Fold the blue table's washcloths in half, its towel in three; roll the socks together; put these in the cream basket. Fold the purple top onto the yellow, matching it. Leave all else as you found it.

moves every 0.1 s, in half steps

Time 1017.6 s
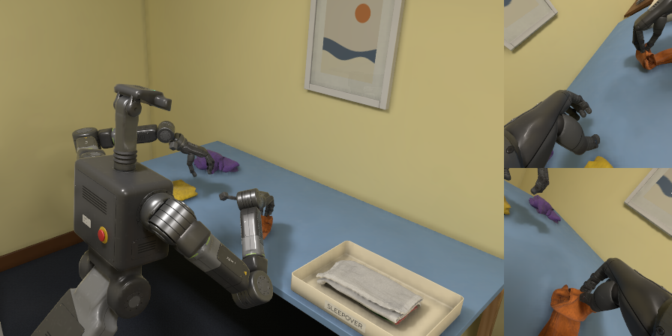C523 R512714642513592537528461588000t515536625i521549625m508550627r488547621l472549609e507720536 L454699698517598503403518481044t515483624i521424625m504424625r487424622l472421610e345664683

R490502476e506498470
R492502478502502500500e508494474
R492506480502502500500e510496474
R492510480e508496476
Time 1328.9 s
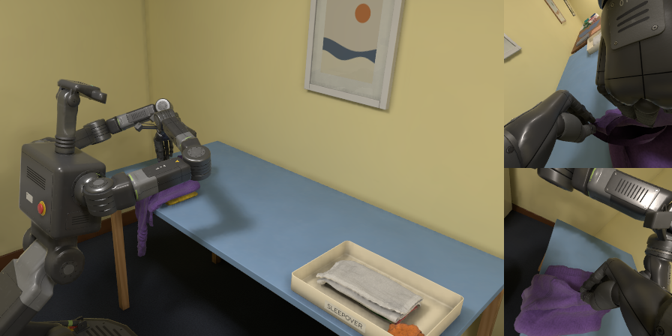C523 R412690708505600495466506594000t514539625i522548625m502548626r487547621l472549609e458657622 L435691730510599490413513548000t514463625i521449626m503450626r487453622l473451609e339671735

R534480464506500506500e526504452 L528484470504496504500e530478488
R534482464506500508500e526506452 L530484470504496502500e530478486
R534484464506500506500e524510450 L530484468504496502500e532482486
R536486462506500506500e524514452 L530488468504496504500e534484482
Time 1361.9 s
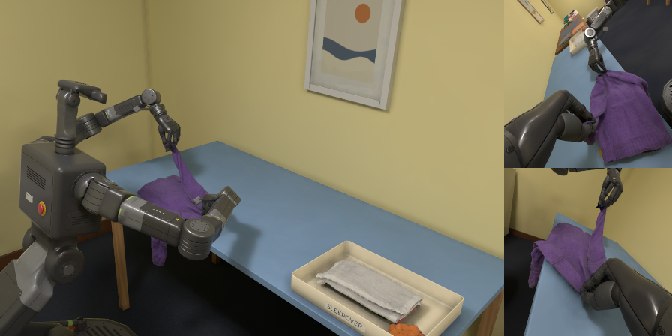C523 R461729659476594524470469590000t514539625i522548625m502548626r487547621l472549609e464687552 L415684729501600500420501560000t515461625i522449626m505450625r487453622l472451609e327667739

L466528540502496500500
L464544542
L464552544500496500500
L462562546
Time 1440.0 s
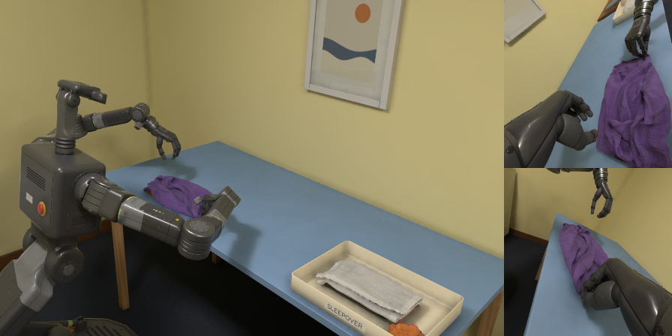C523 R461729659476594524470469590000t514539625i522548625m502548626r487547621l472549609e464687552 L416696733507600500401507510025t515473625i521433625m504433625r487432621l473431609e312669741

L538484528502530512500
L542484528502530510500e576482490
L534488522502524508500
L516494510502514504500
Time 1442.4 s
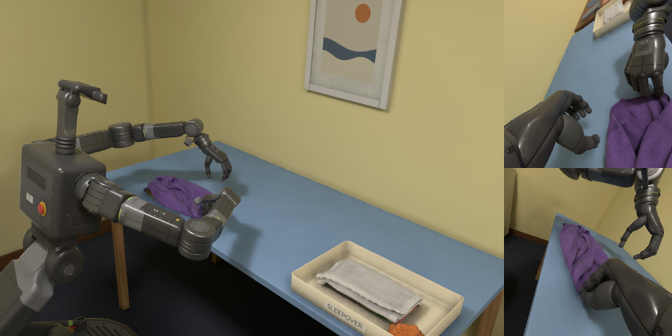C523 R461729659476594524470469590000t514539625i522548625m502548626r487547621l472549609e464687552 L470706699500600499404500529043t515482625i521424625m504424625r487423621l473421609e370667715

L542534452e540500452
L524522468e526498468
Le512498486
hold
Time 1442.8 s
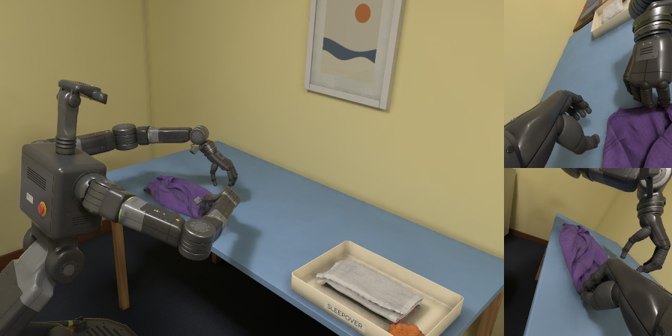C523 R461729659476594524470469590000t514539625i522548625m502548626r487547621l472549609e464687552 L475710694500600499404500528043t515482625i521424625m504424625r487423621l473421609e375667709

hold
hold
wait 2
L498496500
hold
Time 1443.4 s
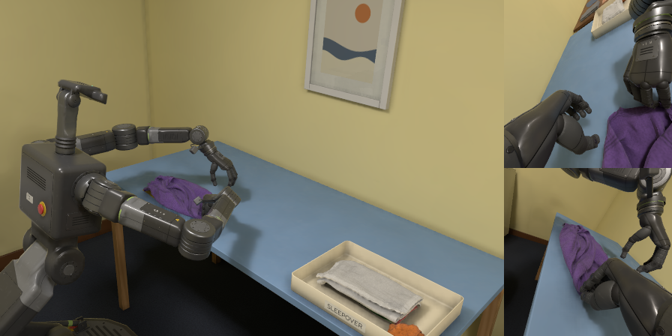C523 R461729659475594524470469590000t514539625i522548625m502548626r487547621l472549609e464687552 L475710694500600499404500528043t515482625i521424625m504424625r487423621l473421609e375667709

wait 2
R498498498t505530486i497485493m503492495r500501500l500502500
R500498496t503515493i499499499m502501497r500508501l499506500
R500496494t502497498i500511500m500513500r500512500l499516501
R500496494t501489500i500515501m501512500r500514500l500516500 L496496500
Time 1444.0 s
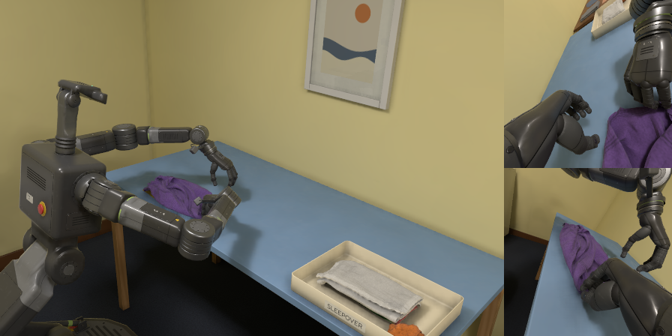C523 R462729659475594524470469590000t514541623i522553626m503553625r487554622l471555610e464687552 L475710694500600499404500528043t515482625i521424625m504424625r487423621l473421609e375667709

R498496494t501486501i498516500m501514500r501510500l501510500
R498498494t500490501i499509500m501507500r500507500l501505499
R500496494t500497500i499502499
Rr500502500
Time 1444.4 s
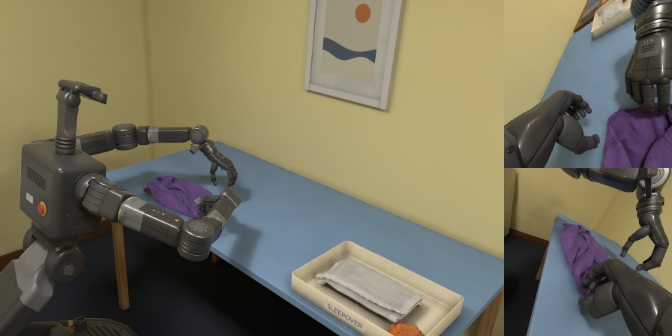C523 R462729657475594524470469590023t515528624i521566625m504566625r487565622l472567609e464687551 L475709694500600499404500528043t515482625i521424625m504424625r487423621l473421609e375667709

R500496496500500498500m500499500
R498498498
hold
hold
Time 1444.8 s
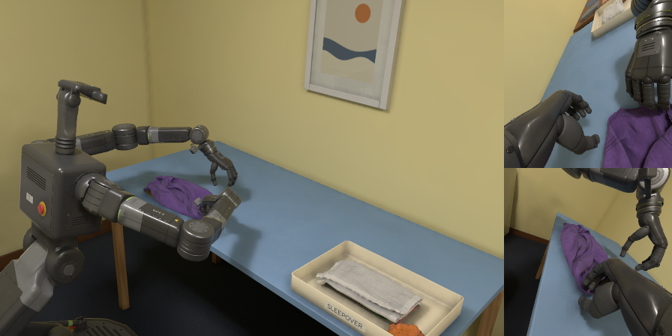C523 R462728657476594524470469590021t515528624i521565625m504565625r488565622l472567609e464687550 L475709694500600499404500528043t515482625i521424625m504424625r487423621l473421609e375667709

R494478502492508496500t500494500i500506500m500507500r500507500l500507500 L498508494
R490460504486518492500t500491500i500509500m500510500r500509500l500509500 L498518490502498500500
R486456508482526490500m500508500r500508500 L498520488
R486468508482528492500 L500516490
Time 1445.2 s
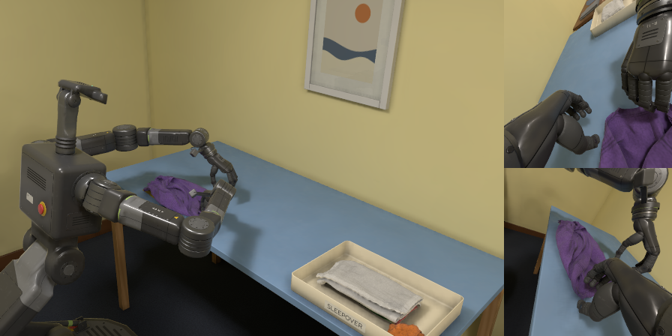C523 R461723657482597518478478595037t515521624i521573625m504573625r488573622l472575609e464683550 L475712693500600500404500528043t515482625i521424625m504424625r487423621l473421609e375668709

R486476508484530492500 L500514490
R486484508486530494500 L500514492500498500500
R486488510490532494500 L498512494
R486490512490532494500 L498512492
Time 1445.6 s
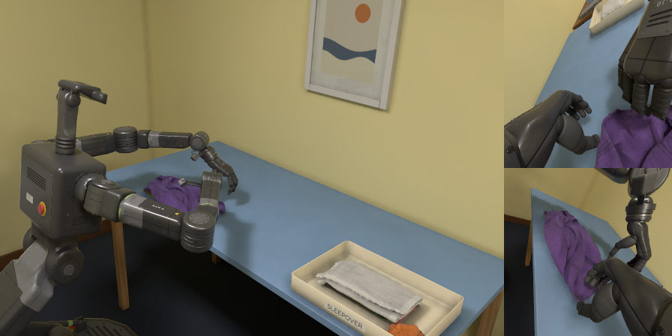C523 R459720659490599512498488599039t515519624i521574625m504574626r488575622l472576609e465680552 L476716691500600500404500527043t515482625i521424625m504424625r487423621l473421609e376670708

R484492512490532494500 L498510494
R484492514490532494500 L498508494
R484494514490532496500 L498506494
R484494516490532494500 L498504494500498500500
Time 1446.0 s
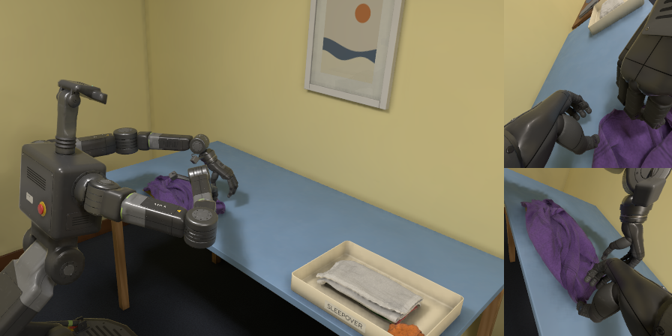C523 R457719661496600506519495598039t515519624i521574625m504574626r488575622l472576609e467680557 L476718690500600500404500527043t515482625i521424625m504424625r487423621l473421609e376671708

R482494516490532494500e514494546 L498502496
R482496516490530494500 L498500496
R490496512494520496500
hold
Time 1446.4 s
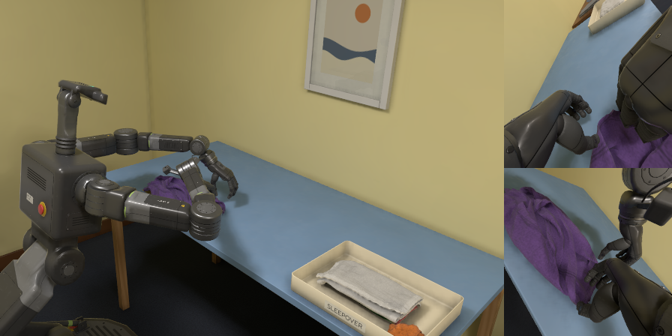C523 R455719664500600501537499593039t515519624i521574625m504574626r488575622l472576609e469679566 L476719689500600500403500526043t515482625i521424625m504424625r487423621l473421609e376671707

hold
hold
R496510500 L498510500
R496524500498500500500 L498524498
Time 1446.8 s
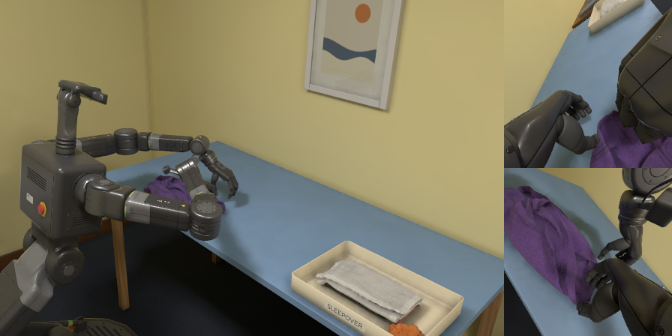C523 R455719664500600501538499592039t515519624i521574625m504574626r488575622l472576609e469679566 L476719689500600500403500526043t515482625i521424625m504424625r487423621l473421609e376671707

R496534500 L496534498
R496534500 L496532496
R496532500500502500500 L496530498500500498500
R496530498 L496530496
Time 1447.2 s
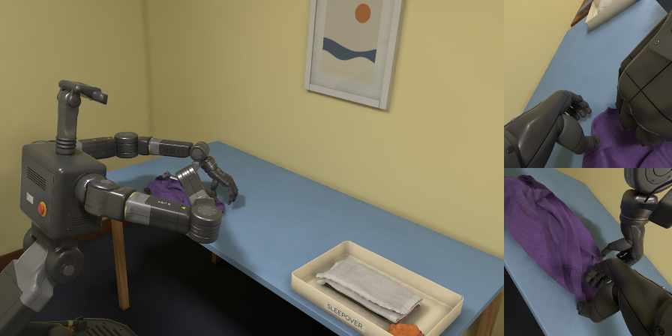C523 R454726664500600500539500592039t515519624i521574625m504574626r488575622l472576609e469682566 L476726688500600500403500526043t515482625i521424625m504424625r487423621l473421609e376675707

R498518500 L498520498
R498506500
hold
hold
R496498500t500503500i500498500m500497499r500497500l501496500 Lt500496500i500503500m500502500r500503500l500504500
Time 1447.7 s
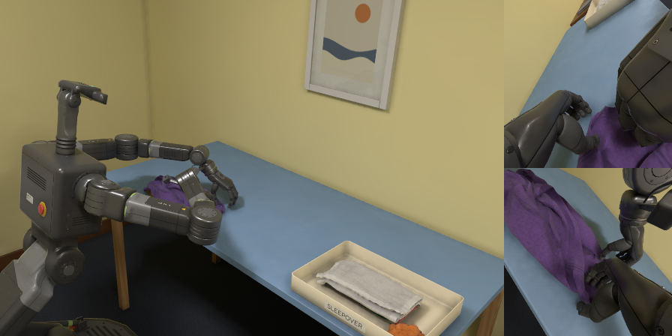C523 R454729664500600500539500592039t515519624i521574625m504574626r488575622l472576609e469683566 L477729688501600500403500526043t515482625i521424625m504424625r487423621l473421609e376677707

Rt500505500i500496500m500495499r500495500l501494500 Lt500494500i500505500m500505500r500505500l500506500
R496498498m500495500r500495500 L496498500500498500500t500494500l500506500
R494498498t500504500i500496500m500496500r500495500l500495500 Lt500495500i500505500m500505500r500505500l500505500
Rt500503500i500496500m500496500r500495500l500495500 L498498500t500495500i500505500m500505500r500505500l500505500
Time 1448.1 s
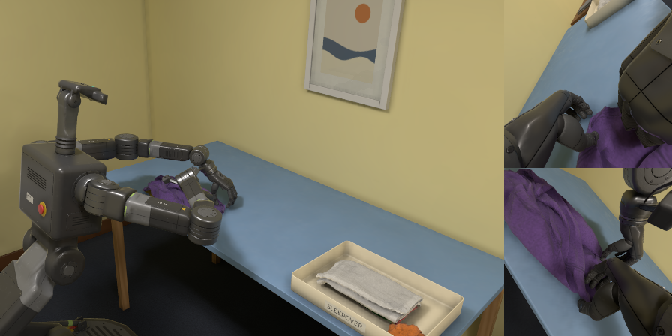C523 R454729664500600500539500592030t515524624i521570625m504569625r488569622l473570609e469683566 L476729688500600500403500525032t515476625i521429625m504429625r487429621l473428609e376677707

R496498500500498500500t500503500i500496500m500495500r500495500 Lt500495500m500505500r500505500l500505500
R496498500t500503500i500496500r500495500l500495500 L498498500t500495500i500505500m500505500r500505500l500505500
Rt500503500i500496500m500496500r500495500l500495500 Lt500495500i500505500m500505500r500505500l500505500
R494498500t500504500i500496500m500495500r500495500 L498498500498500500500t500495500i500505500m500505500r500505500l500504500
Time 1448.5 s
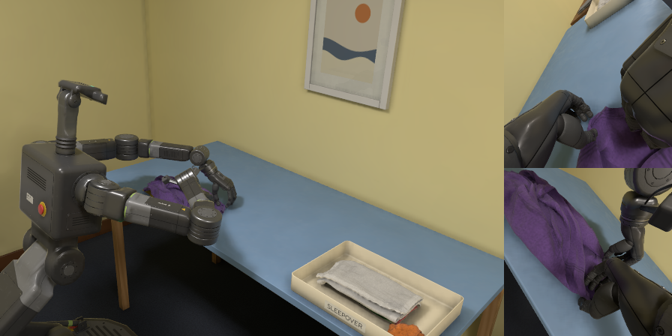C523 R454729664500600500538500592022t515528624i521565625m504563625r488563622l473564609e469683566 L477729688500600500403500525020t515470625i521435625m504435625r487435621l473434609e376677707

Rt500504500i500496500r500495500l500495500 Lt500495500i500505500m500505500r500505500l500504500
R496498498t500504500i500496500m500495500r500495500l500495500 Lt500495500i500505500m500505500r500505500l500504500
R496498498t500504500i500496500m500495500r500495500 Lt500495500i500505500m500505500r500505500l500504500
Rt500504500i500495500m500495500r500494500l500495500 Lt500495500i500505500m500505500r500505500l500504500
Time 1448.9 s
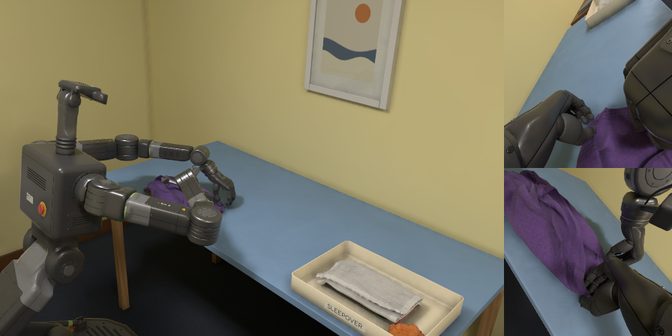C523 R453729664500600500538500592012t516532624i521561625m504557625r488556622l473558609e469684566 L477729688500600499403500525008t515465625i521441625m504441625r487441622l473439609e376677707

Rt499504500i500495500m500495500r500494500l500495500 Lt500495500i500505500m500505500r500505500l500504500
Rt499504500i500495500m500495500r500494500l500495500 Lt500494500i500505500m500505500r500505500l500504500
Rt500504500i500495500m500495500r500494500l500495500 Lt500494500i500506500m500505500r500505500l500504500
Rt500505500i500495500m500495500l500495500 Lt500494500i500506500m500505500r500505500l500504500
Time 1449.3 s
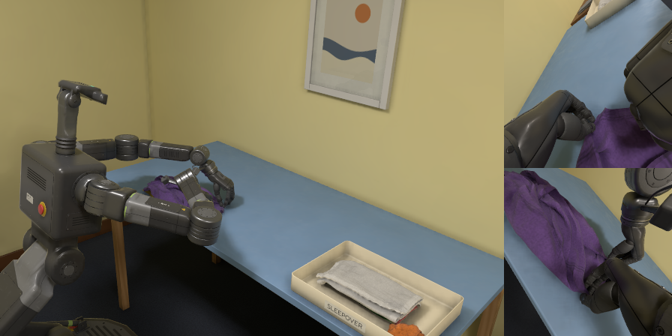C523 R453729664500600500538500592003t515536625i521555626m504552626r487549622l472552609e469684566 L477729688500600499403500525000t515459625i521447626m504448625r487447622l473444609e376677707

Rt500506500i500494500m500495500 Lt500494499i500507498m500505500r500505500l500504500
Rt500507500i500493499 Lt501493497m500502499r500504500l500506500
Rt500505499m500498499 Lt502479492i499512495m501506497
Rt501518494i499490497m501493497 Lt504469486i498518492m501508495
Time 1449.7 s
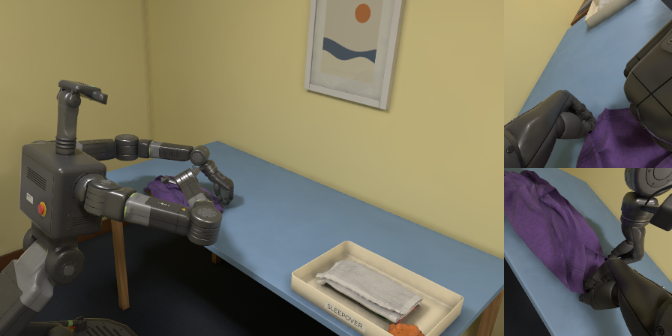C523 R453729664500600500538500592001t515535626i521552626m504551627r487547622l472548609e469684566 L477729688500600499403500525000t514456625i522449626m504451625r487452622l473450609e376677707

R494492500t503530488i498485494m501490495 L496492502t505466484i497520491m501509496
R488480500502500502500t504538482i498481491m501487493 L494480506502500502500e504482496
R484468500504500502500 L492468510504500504500t505470485i498522490
R482462500504500504500 L492462510506500504500
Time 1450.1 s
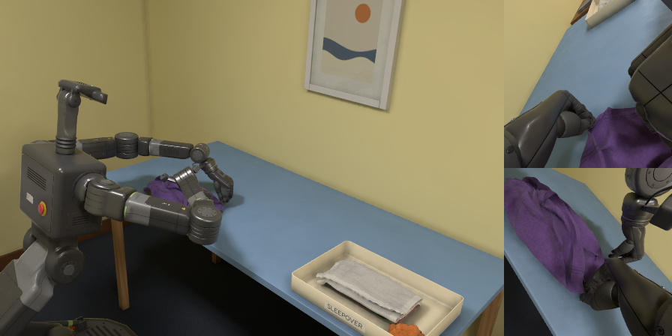C523 R452726664499600501538499592000t515536626i520551626m508551627r487547622l472548609e469682566 L476726689499600501403499525000t514452624i522448626m505452625r487453622l473451609e376674707

R480462500504500504500 L492464508504500504500
R480464500 L494464510504500504500m500509495
R484470500502500502500 L494468510
R490482500 Lt501503501i499504499m500498500r500498500l500499500
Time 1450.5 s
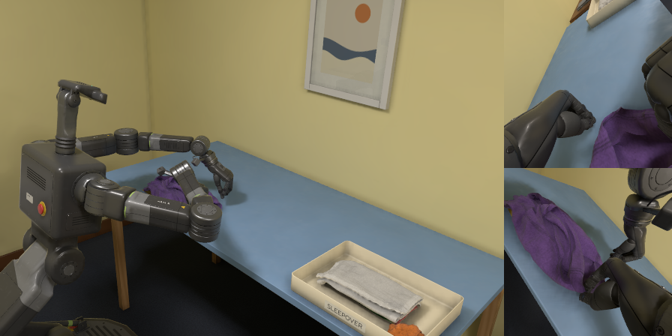C523 R448720664497600503539498592000t516536626i521551626m509552627r487547622l472548609e469681566 L475720691496600503403496525000t513451624i522449626m502452625r487453622l473451609e377670707

Lt502506501i499501499r500496500l500496500
hold
hold
Lt501492496i499508497m500501499
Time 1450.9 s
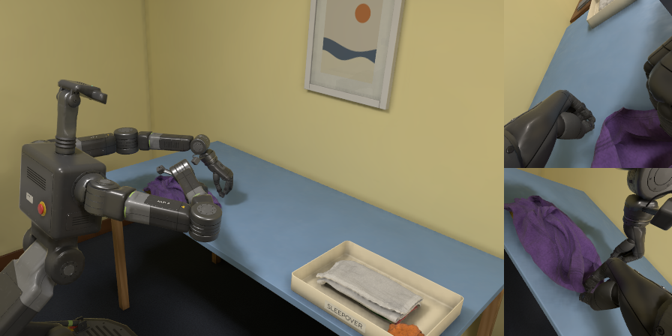C523 R448719664496600503538498592000t516536626i521551626m509552627r487547622l472548609e469680566 L475719692496600503403495525000t514456624i521447626m504451625r487449622l473447609e376670707

Lt501496498i500505499m500500499
Lt501498499i500504499m500499500
hold
Lt500499500i500503499m500499501
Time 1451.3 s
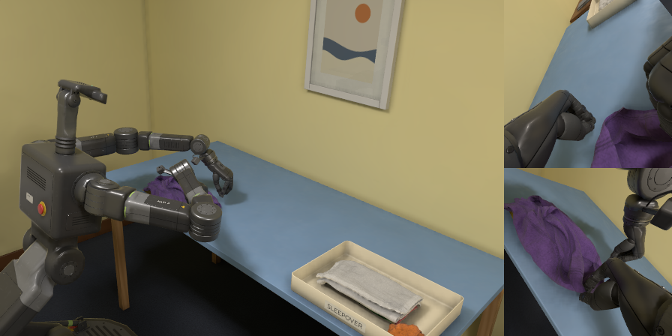C523 R448719664496600503538498592000t516536626i521551626m509552627r487547622l472548609e469680566 L475719691496600504403495525000t514457624i522449626m504451624r487449622l473447609e376670707

Lt500499500i500501500
Lt500499499
Lt500499499i500499500m500499500
Li500501499
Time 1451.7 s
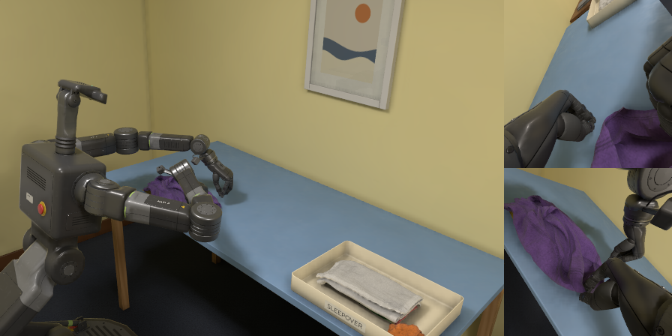C523 R448719664496600503539498592000t516536626i521551626m509552627r487547622l472548609e469680566 L475719692496600504403495525000t514457624i522449626m504450625r487449622l473447609e376670707

Lt500498499m499500500
Lm500501500
Lm500501500
Lt501497499
hold
hold
Lt501497499
hold
Li500498500
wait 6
Lt501498499
Li501494502l499499500
L496498496500502500500t500507500i502489502m500493500r500492501l498492501
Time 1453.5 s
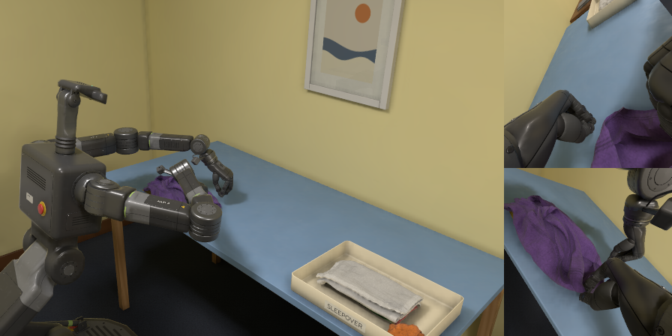C523 R448719664496600503538498592000t516536626i521551626m509552627r487547622l472548609e469680566 L475719692496600504403495525000t513459623i522450626m503450625r487449622l473447609e376670707

L496498494500504498500t500519501i503477503m500485501r500486501l498484501
L496500494t500525501i501476501m500474502r500482500l500481501
L496500496498502498500i500482499m501482500r500482499
L496500494498504498500t501509500i498490498m501490499l501491499
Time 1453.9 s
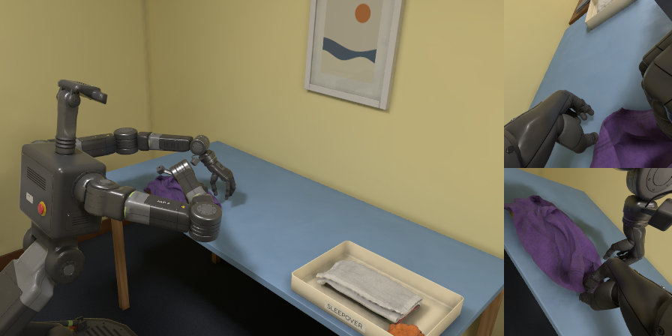C523 R448719664496600503538498592000t516536626i521551626m509552627r487547622l472548609e469680566 L475720691497600503404496527038t514480624i523427628m504427627r487430622l472428610e376671707

L496500494498504498500i498495498l501494499
L496500494i499499499m500499500
L496500494498502498500t500499500
L496500494498504498500i500501499
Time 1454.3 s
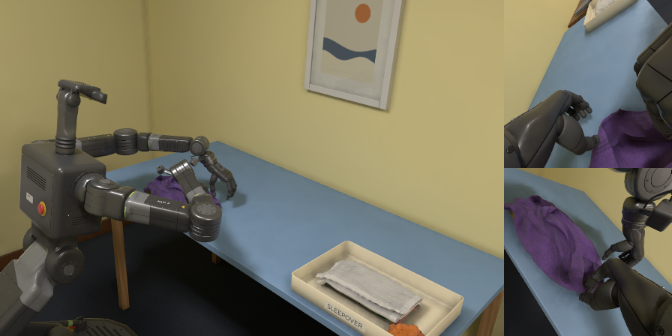C523 R448719664496600503538498592000t516536626i521551626m509552627r487547622l472548609e469680566 L475720689498600502404498529043t514483624i522424626m504425626r487424622l473422609e376672708

L496500496
L496500496498504498500t501499500i499501500
L496500494i499501500
L496500494498502498500
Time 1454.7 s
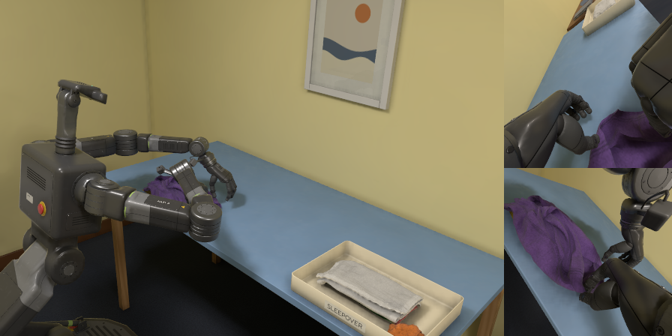C523 R448719664496600503538498592000t516536626i521551626m509552627r487547622l472548609e469680566 L475721688499600501405499532042t515482624i521425626m504425626r487424622l473422609e375673708

L496500494
L496500498500502500500
L498498500500502500500
hold
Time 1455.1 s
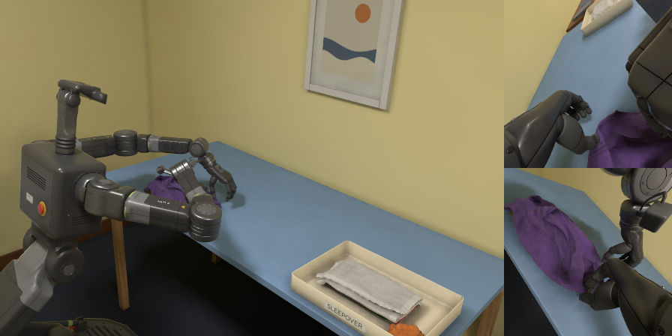C523 R448719664496600503538498592000t516536626i521551626m509552627r487547622l472548609e469680566 L475721688500600501405499533041t515482624i521425626m504425626r487424622l473422609e375673708

hold
L494508498498508498500
L494520496496514496500
L492528498496518496500
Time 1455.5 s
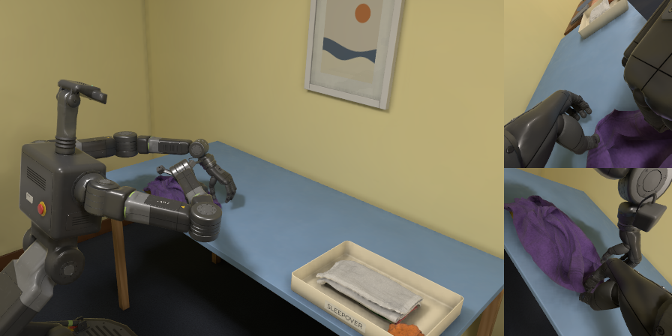C523 R448719664496600503539498592000t516536626i521551626m509552627r487547622l472548609e469680566 L474723687501600499407501537041t515482624i521425626m504425626r487424622l473422609e375675708

L494526498496520496500
L494526498496520496500
L494522498496518494500
L494514498498512496500
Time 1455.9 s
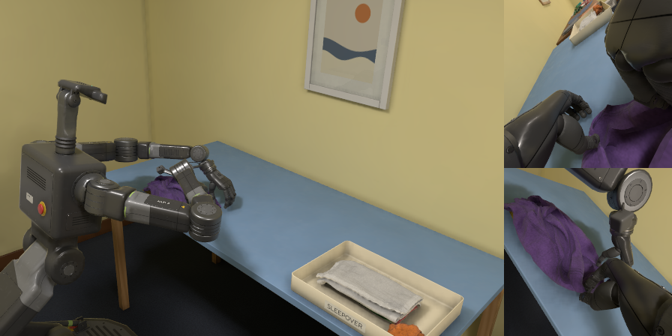C523 R448719664496600503538498592000t516536626i521551626m509552627r487547622l472548609e469680566 L474729687503600496413505549041t515482624i521425626m504425626r487424622l473422609e375681708

L496504500
hold
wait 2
L498500500
hold
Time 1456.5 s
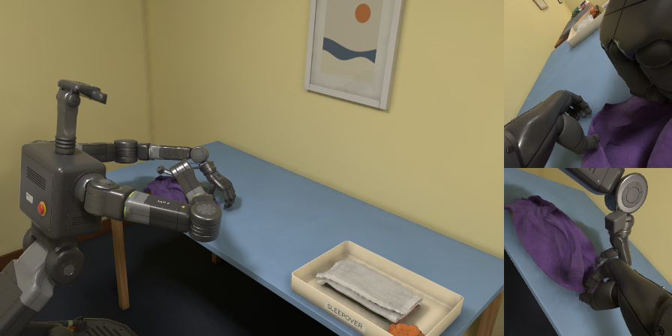C523 R448719664496600503539498592000t516536626i521551626m509552627r487547622l472548609e469680566 L474730687504600496414505551041t515482624i521425626m504425626r487424622l473422609e375682707

L496502500t499500500
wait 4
Lt500495500i500506500m500506500r500505500l500504500
hold
Li500506500m500506500r500505500l500504500
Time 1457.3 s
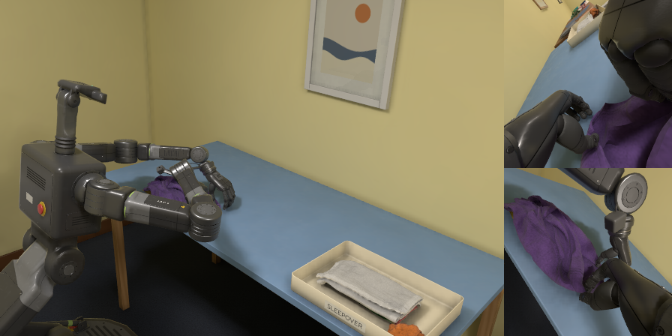C523 R448719664496600503539498592000t516536626i521551626m509552627r487547622l472548609e469680566 L474730687504600496414505551035t515479624i521429626m504430626r487428622l473425609e375682707

Lt500496500i500506500m500506500r500505500l500504500
Lt500496500i500506500m500506500r500505500l500505500
Lt500495500i500506500m500506500r500505500
Lt500495500i500506500m500506500r500505500l500505500
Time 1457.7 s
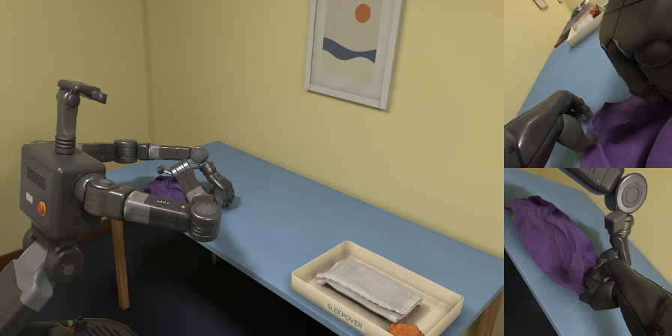C523 R448719664496600503538498592000t516536626i521551626m509552627r487547622l472548609e469680566 L474730687504600496414505551025t515477625i521436626m504437626r487433622l473430609e375682707

Lt500494500i500506500m500506500r500505500l500505500
Lt500494500i500506500m500506500r500505500l500505500
Lt500494500i500507500m500506500r500505500l500505500
Lt500493500i500507500m500506500r500505500l500505500
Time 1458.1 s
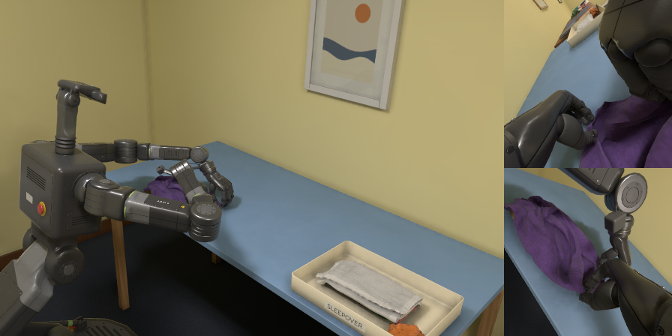C523 R448719664496600503538498592000t516536626i521551626m509552627r487547622l472548609e469680566 L474730687504600496414505551013t514472625i521443626m504444626r487440622l473436609e375682707

Lt501493499i500507499m500506499r500505500l500505500
Lt501492499i500507498m500506499r500505500l500505500
Lt501492499i500506498m500506499r500505500l500505500
Lt501494498i500502499m500501499r501507500l500507500
